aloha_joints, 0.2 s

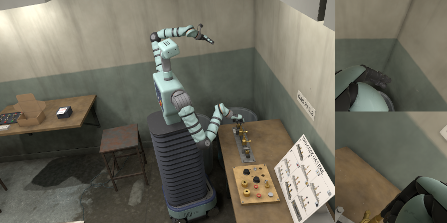R joints 9 27 -27 125 22 -110 95, 419 -221 114, 23 -4 -97, 88 -43 22, 0, tips 18 37 68, 15 40 105, 5 37 62. L joints 8 145 25 111 -82 65 -59, 422 240 598, 65 -55 -53, -41 -84 36, 81, tips 13 10 103, 18 -89 104, 3 -89 105. Torso joints 376. Base. Camera -292 -1665 1287, 12 84 -53, 96 -24 -16
[0.147, 2.527, 0.441, 1.943, -1.436, 1.133, -1.026, 1.00, 0.013, 0.010, 0.103, 0.018, -0.089, 0.104, 0.003, -0.089, 0.105, 0.165, 0.469, -0.471, 2.183, 0.389, -1.917, 1.665, 0.00, 0.018, 0.037, 0.068, 0.015, 0.040, 0.105, 0.005, 0.037, 0.062, 0.376, 0.000, 0.000, 0.000]

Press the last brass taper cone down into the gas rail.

[0.135, 2.536, 0.447, 1.932, -1.429, 1.131, -1.029, 1.00, 0.013, 0.010, 0.103, 0.018, -0.089, 0.104, 0.003, -0.089, 0.105, 0.163, 0.490, -0.497, 2.148, 0.380, -1.878, 1.681, 0.00, 0.018, 0.037, 0.068, 0.014, 0.042, 0.105, 0.005, 0.037, 0.063, 0.375, 0.000, 0.000, 0.000]
